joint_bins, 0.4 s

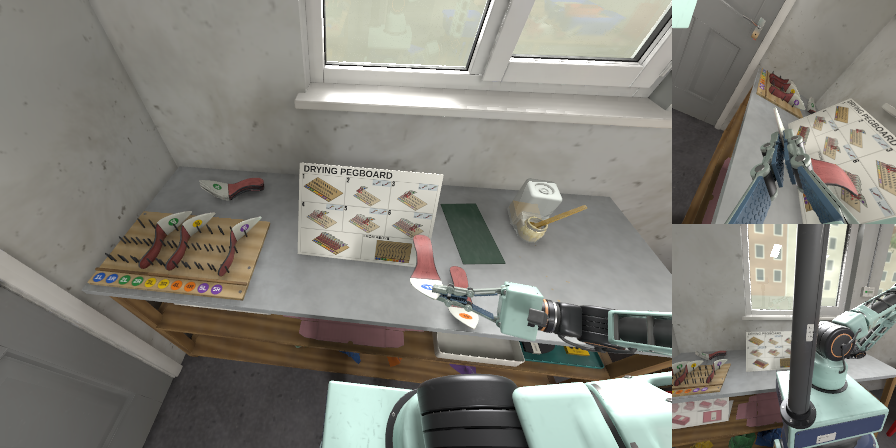R joints 85 59 30 119 28 67 -26, 315 -66 187, 27 94 -23, 64 0 76, 3. Torso joints 409. Base. Head 6 49. Camera -2 143 763, 66 7 -75, 10 -99 0

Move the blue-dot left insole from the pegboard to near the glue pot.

128 128 128 127 128 128 128 0 128 129 71 128 128 128
